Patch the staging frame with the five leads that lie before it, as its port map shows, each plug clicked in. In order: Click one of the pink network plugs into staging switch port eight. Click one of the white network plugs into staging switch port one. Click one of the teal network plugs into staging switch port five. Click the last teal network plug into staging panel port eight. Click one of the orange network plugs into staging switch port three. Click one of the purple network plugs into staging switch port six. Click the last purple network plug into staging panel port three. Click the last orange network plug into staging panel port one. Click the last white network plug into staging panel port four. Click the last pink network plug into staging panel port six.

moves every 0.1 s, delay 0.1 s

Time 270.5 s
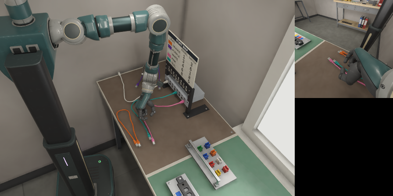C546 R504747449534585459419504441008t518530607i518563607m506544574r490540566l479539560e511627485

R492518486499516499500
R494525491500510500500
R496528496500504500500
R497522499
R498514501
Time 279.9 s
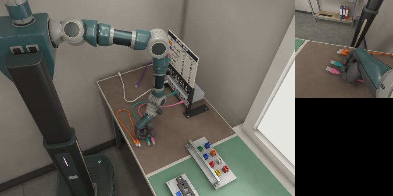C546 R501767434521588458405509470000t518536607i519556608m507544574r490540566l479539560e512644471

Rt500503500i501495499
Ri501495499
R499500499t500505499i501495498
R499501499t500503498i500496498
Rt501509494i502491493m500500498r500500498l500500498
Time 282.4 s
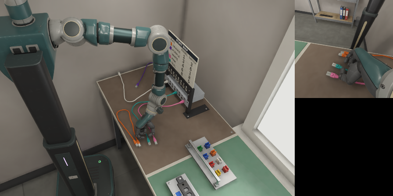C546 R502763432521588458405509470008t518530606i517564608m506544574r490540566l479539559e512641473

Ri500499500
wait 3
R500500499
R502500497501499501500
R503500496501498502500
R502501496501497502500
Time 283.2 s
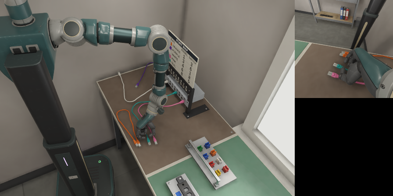C546 R503763431520589459405507469008t518531606i518563608m506544574r490540566l479539559e512640473

R502501496
R502501496500498501500
R502502496500498501500
R501504497500498501500
R501504498500499501500
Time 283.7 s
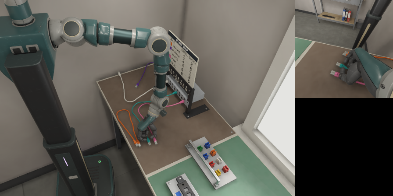C546 R504764429520589460406506466008t518531606i518563608m506544574r490540566l479539559e512642471

R500505499500499501500
R500505500
R499505500
R499505500
R499499500
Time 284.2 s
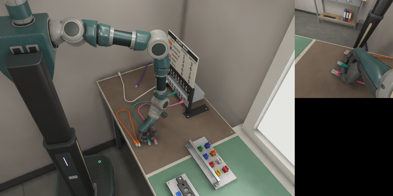C546 R505767429519590460407505465008t518531606i518563608m506544574r490540566l479539559e512644469

hold
hold
hold
hold
hold
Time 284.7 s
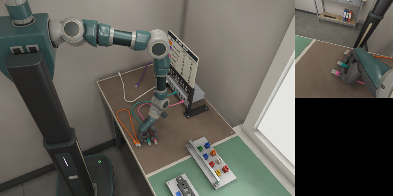C546 R505766429519590460407505465008t518530606i518563608m506544574r490540566l479539559e512644469

hold
R498499499502500497500t499501500
R498499499503500493500
R498499499503500492500
R498500500502500494500
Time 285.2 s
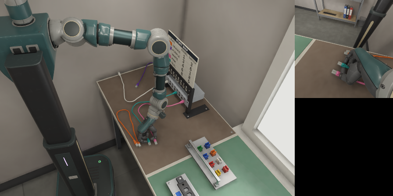C546 R505766428525589463407511465007t517531606i518563608m506544574r490540566l479539559e512643470

R498502500502500496500
R498504500
R498505500
R499499500t501500500
hold
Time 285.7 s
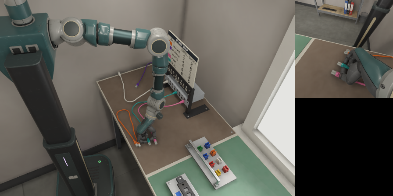C546 R504767428528589464408516465006t517531606i518561607m506544574r490540566l479539559e512642471

hold
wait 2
Ri500501500
R499500501t499503500i500498500
Rt500505500i501495500
hold
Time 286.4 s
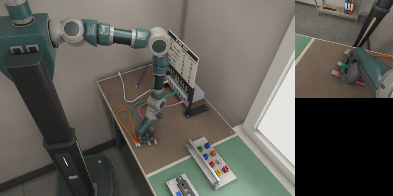C546 R504767428529589465408516465005t517533606i518562608m506544574r490540566l479539559e512642471

Rt500501500i500495500
Rt501505496i501494496m500500499r500500499l500500499
Rt502513491i503487491m500500497r500500497l501501498
R499501500t502519488i504482487m500500497l501501497
R499501499m500500497r500500497
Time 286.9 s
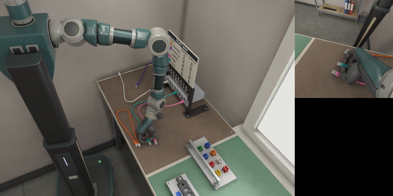C546 R505767428529589465408516465001t518535605i523558608m506544572r490540564l479539558e512642471

Rt503519489i500481487m500500497r500500497l500500498
R499501500500500499500m500500497r500500497l500500498
Rt505520488m500500497r500500497l500500498
hold
Rm500500497r500501497l500501498
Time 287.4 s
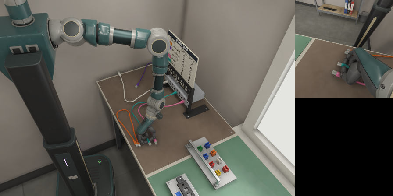C546 R505767428529589464408517465001t516535606i519559608m506544567r491540560l479540554e512642471

R499501501
Rm500500497l500501498
Rm500501498r499501499
hold
hold
R497500505500499502500m500501499r500501499l500501499
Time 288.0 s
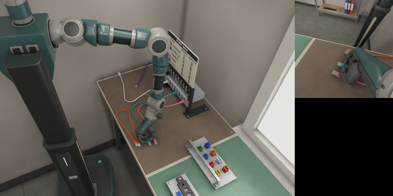C546 R505767428529589464408517465001t516535606i519559608m506545563r490541557l478541552e512642471

R495500509500499504500
R493499512499498506500
R492499514499498507500
R492500514499498507500
R492502512499499507500
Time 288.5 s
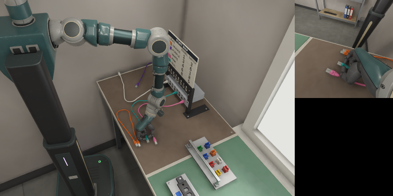C546 R502767433522591464408508462002t517535606i519559608m506545563r490542556l478542551e512643471

R494501507499499504500
hold
R499501502500500500500
R499501501
hold
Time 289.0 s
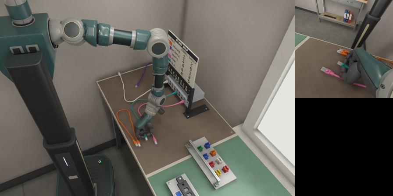C546 R500767435517591463408502461002t518535606i519559608m506545563r490542556l478542551e512644471

R499500500500500500500
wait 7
Rt504519488i504481487r500501500
R499500501t502510495i502490494
R499500501500500499500t499500500i501500500r500499500
Rt500499500i500501500r500499500
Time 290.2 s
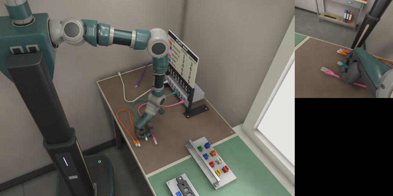C546 R500767435518591463408502461002t518535606i520559608m506545563r490542556l478542551e512644471

Rt500498500i499502500
Rt500497500i499502500
Rt500497500i500503500
R499500500i500503500m500500501r500500501l500500501
R499501500m500499505r500500503l500498504
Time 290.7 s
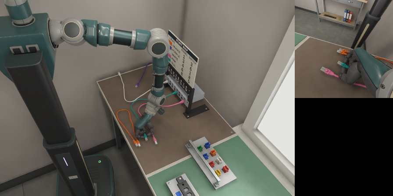C546 R500767435518591463408503461008t518531606i519562608m506545563r490542556l478542551e512644471

R499502499m500498507r500499503l500499503
R498503499i499500500m500498508r500499506l501498505
R499504500r500499505
R499499500
R500499501m500501501r500500502l500500502
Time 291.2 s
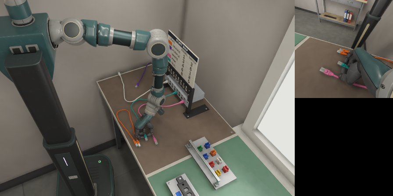C546 R500768435518591463408503461007t518531606i518562607m506543572r490540563l479539557e512645471

Ri499501501l500500501
hold
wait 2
Rt499503500i500497500m500500502r500500502l501500502
Rt500505500i501495500
Rl500500501
